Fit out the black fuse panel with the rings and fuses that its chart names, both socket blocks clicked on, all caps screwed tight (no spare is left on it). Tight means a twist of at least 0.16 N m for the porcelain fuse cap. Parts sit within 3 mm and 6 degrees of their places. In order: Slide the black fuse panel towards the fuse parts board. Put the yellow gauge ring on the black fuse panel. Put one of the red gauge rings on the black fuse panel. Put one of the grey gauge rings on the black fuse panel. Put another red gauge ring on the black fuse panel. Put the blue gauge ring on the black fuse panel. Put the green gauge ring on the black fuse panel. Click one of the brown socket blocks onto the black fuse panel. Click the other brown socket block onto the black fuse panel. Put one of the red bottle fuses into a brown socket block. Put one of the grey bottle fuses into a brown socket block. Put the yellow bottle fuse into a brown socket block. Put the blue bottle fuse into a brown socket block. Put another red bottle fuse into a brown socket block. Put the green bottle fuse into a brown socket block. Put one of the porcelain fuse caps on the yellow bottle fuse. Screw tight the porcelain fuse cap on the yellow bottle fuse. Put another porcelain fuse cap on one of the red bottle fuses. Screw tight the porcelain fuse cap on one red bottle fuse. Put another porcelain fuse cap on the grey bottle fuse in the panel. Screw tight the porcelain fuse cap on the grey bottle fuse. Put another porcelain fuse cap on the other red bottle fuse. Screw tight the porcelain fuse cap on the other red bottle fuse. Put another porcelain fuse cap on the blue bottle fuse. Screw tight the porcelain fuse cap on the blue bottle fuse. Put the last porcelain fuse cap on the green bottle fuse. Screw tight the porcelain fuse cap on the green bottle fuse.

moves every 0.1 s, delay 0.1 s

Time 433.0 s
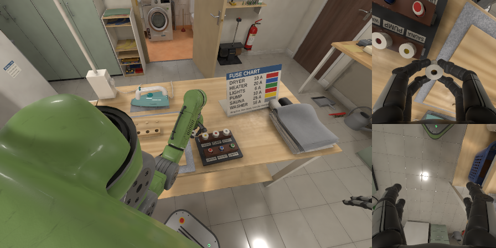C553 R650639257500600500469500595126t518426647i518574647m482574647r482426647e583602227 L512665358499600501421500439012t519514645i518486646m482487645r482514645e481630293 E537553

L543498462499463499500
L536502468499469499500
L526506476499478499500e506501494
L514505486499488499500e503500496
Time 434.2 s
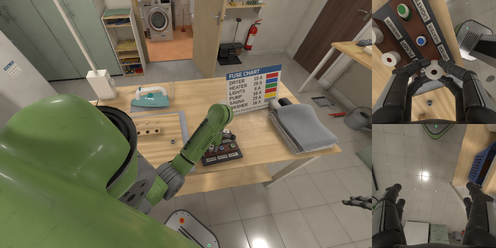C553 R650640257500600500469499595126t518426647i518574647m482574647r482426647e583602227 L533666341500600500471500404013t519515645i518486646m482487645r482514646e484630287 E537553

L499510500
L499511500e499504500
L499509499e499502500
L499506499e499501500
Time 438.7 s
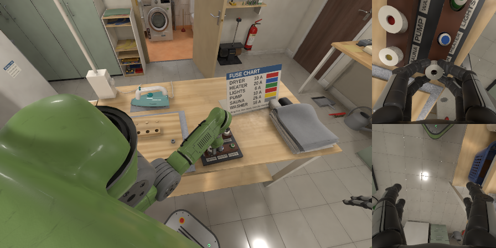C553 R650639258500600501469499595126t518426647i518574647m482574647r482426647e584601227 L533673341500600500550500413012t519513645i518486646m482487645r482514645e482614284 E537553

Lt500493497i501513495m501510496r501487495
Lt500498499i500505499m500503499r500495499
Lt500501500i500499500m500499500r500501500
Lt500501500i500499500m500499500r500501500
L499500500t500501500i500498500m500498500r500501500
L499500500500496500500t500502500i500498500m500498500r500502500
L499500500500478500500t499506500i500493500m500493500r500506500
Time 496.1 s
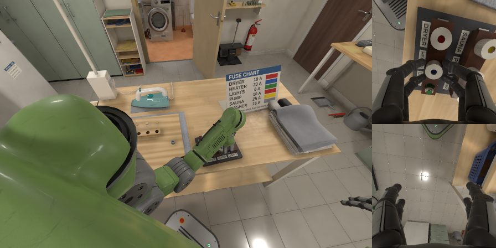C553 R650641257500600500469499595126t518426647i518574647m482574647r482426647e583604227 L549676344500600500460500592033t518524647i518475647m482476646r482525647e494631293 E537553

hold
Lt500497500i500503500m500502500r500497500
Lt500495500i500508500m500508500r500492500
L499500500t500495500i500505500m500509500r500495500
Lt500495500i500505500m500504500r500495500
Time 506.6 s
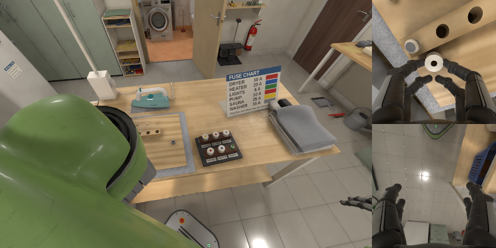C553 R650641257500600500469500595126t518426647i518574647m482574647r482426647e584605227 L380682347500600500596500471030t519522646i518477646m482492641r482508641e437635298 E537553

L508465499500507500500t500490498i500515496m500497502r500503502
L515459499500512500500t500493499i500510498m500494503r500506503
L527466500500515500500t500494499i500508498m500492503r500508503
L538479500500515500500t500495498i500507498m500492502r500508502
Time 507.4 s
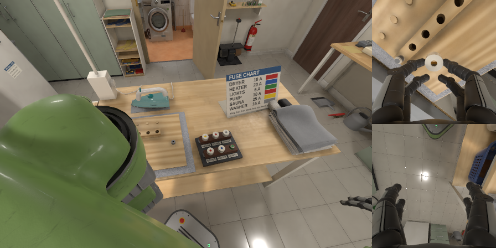C553 R650641257500600500469500595126t518426647i518574647m482574647r482426647e584605227 L400664348499600501582501442031t519523647i518476647m482483646r482517645e448630294 E537553

L557500503499520499500
L557501505500520499500
L557500507500521499500
L557500508500522499500i500506498
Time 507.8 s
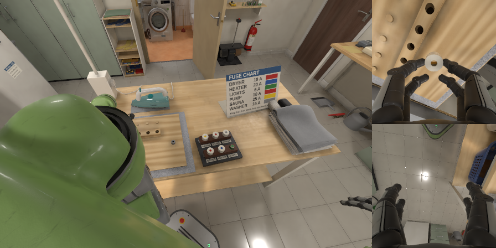C553 R650641257500600500469500595126t518426647i518574647m482574647r482426647e584605227 L423664350499600500563501422031t519523647i518476647m482482646r482518646e459630288 E537553

L557500509500522499500m500501500r500499500
L556500508500522499500i500507498
L556500507500522499500t500495498
L557500505500522499500
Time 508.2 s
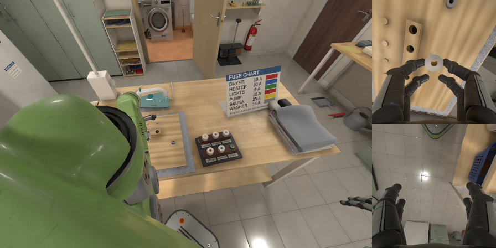C553 R650641257500600500469500595126t518426647i518574647m482574647r482426647e584605227 L446664354499600500536501407031t519523647i518476647m482482646r482518646e465630285 E537553

L557500503500522498500
L557499501500522498500t500494498i500508498m500502499r500498499
L557499498500522499500t500493498i500511497m500504498r500496498
L557500496500522499500t500492498r500496499
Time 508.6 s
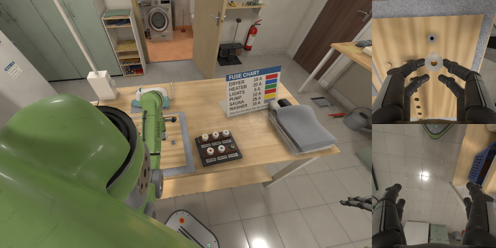C553 R650641257500600500469500595126t518426647i518574647m482574647r482426647e584605227 L469664356499600500506500400031t519523647i518476647m482483645r482517645e469630284 E537553

L557500494500522499500i500512497m500504499r500497499
L556500493500521499500m500502500
L557499491500521499500t500493498i500511497m500500501
L557499491499522499500t500494499i500509498m500498501r500502501
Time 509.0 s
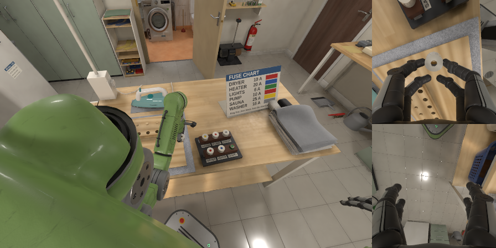C553 R650641257500600500469500595126t518426647i518574647m482574647r482426647e584605227 L493664355499600500476500403030t519523647i518476647m482487644r482513644e474630285 E537553

L556499492499521499500t500495499i500507498m500496501r500504501
L556500494500521499500t500496499i500506499m500496501r500505502
L556500495500520498500i500505499m500496501r500504501
L557499496500520498500t500497499i500504499m500496501r500503501
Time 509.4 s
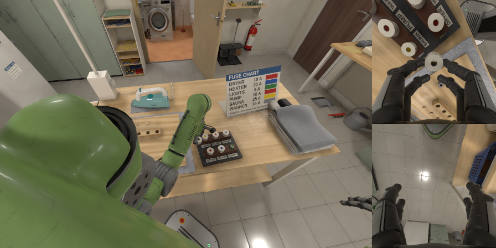C553 R650641257500600500469500595126t518426647i518574647m482574647r482426647e583605227 L516664352499600500449499414031t519523647i518476647m482484645r482516645e480629290 E537553

L557499498500520499500
L557498499500519499500i500505498m500499500
L556499499500518499500t500495498i500508498m500502499r500498499
L556500500500518498500t500493498i500509498m500504499r500496499
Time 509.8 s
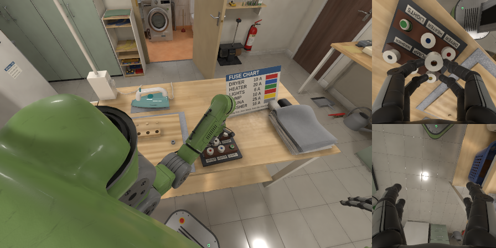C553 R650642257500600500469500595126t518426647i518574647m482574647r482426647e583605227 L539664351499600500427499432032t519523647i518476647m482481646r482519646e492627297 E537553

L550503500500516498500t500492497i500511497m500506498r500494498
L538508500501513499500t500491497i500513496m500506498r500494498
L523511499501509499500t500492498i500512497m500504499r500497499
L510507499t500493498i500511497m500501500
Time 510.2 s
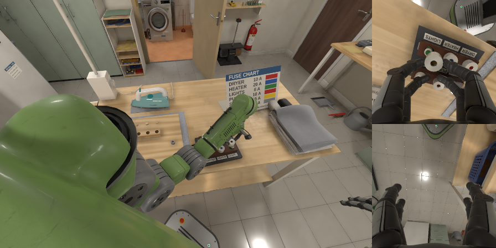C553 R650642257500600500469500595126t518426647i518574647m482574647r482426647e583605227 L559666352499600500414499449030t519522646i518476647m482486644r482513644e504624302 E537553

Lt500494499i500510498m500498501r500502501
Lt500495499i500508498m500496501r500504501
L498499500500500499500t500496499i500507499m500495502r500505502
L498501500t500497499i500505499m500495502r500505502
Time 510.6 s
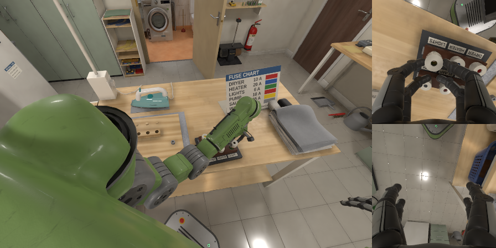C553 R650642257500600501469499595126t518426647i518574647m482574647r482426647e583604227 L562668352500600500412500453031t519523647i518476647m482486644r482514644e506625302 E537553

L498505501
L498509501i500504498m500497500r500503500
L498510501i500504499
L497509500i500506499m500500499r500499500
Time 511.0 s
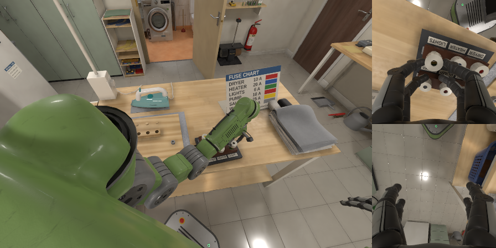C553 R650642257500600500469499595126t518426647i518574647m482574647r482426647e583605227 L562670352500600500412500453032t519523647i518476647m482481646r482519646e505626302 E537553

L497505500t500493498i500510498m500505499r500495499
L498503500t500490497i500515495m500509497r500491497
L499502500i500513496
L499502499t500492497i500511496m500502499r500498499
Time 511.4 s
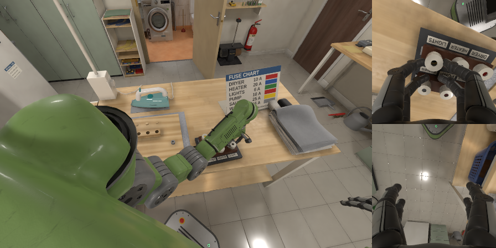C553 R650642257500600501469499595126t518426647i518574647m482574647r482426647e583604227 L562673352500600500412500453030t519523647i518476647m482485645r482515645e505627302 E537553

L499502499t499494498i500508497m500497501r500503501
L498502499t499495499i500507498m500495502r500505502
Lt500496499
L498500500t500494498i500509498m500500501r500501500
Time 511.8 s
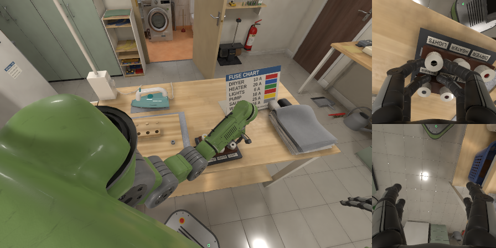C553 R650642257500600501469499595126t518426647i518574647m482574647r482426647e583605227 L562674352500600500412500453031t518523647i518476647m482486644r482514644e505627302 E537553

Lm500501500r500499500
hold
L499500501500508500500m500501499
L502500502500523500500i500510498
L504500502500536500500
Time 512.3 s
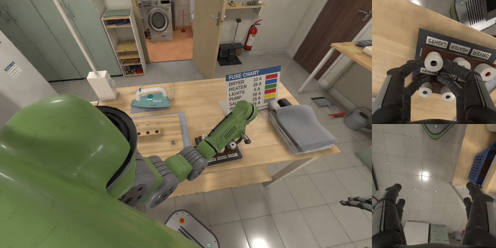C553 R650642257500600501469499595126t518426647i518574647m482574647r482426647e583605227 L562674352500600500409500459031t519522646i518476647m482486644r482515645e505627302 E537553

L505500501500542500500
L505500500500543500500
L505500499500542499500
L505500498500542499500
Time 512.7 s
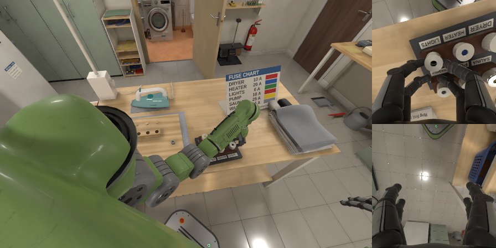C553 R650642257500600501469499595126t518426647i518574647m482574647r482426647e583605227 L565674353500600500401500516031t519522646i518476647m482486644r482515645e507625303 E537553

L504500497501543500500
L504500496501542500500
L503500496500542500500
L502500495500542500500
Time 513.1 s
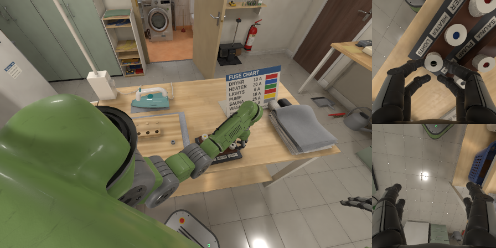C553 R650642257500600501469499595126t518426647i518574647m482574647r482426647e583605227 L567674352500600500428500569031t518522646i518476647m482486644r482515645e508623303 E537553

L502500494500543500500
L501500494500543499500
L500500494500542499500
L499500493500542500500
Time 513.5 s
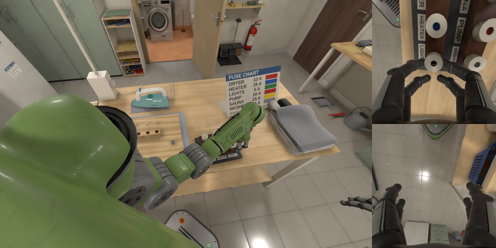C553 R649642257500600501469499595126t518426647i518574647m482574647r482426647e583604227 L568675349500600500480500598031t518522646i518476647m482486644r482515645e508622302 E537553

L498500493500542500500
L497500493500542500500
L496500494500542499500
L495500494500542500500
